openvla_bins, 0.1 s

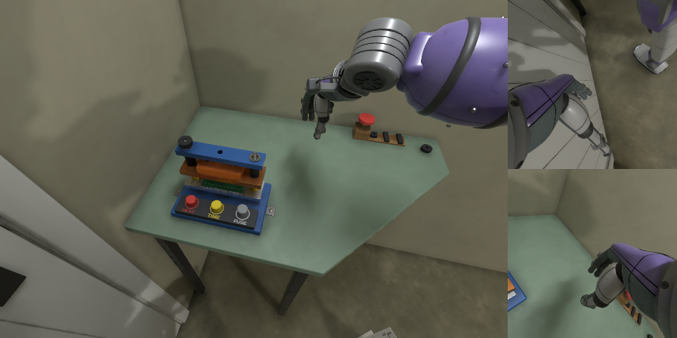R 133 -101 524, 0 64 77, -15 -76 63, 47, tips 15 16 125, 24 78 125, 6 78 126, -10 40 66. L -299 784 524, -4 98 17, 23 18 -96, 96, tips 15 12 123, 21 -106 124, 4 -106 125, -13 -107 122. Base. Head -12 50. Camera 1308, 0 -64 -77

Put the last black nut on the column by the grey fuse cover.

146 128 134 128 130 131 126 128 128 128 128 128 128 128 128 128 128 128 128 128 128 128 128 128 128 255 128 128 128 128 128 128 128 128 128 128 128 128 128 128 128 128 128
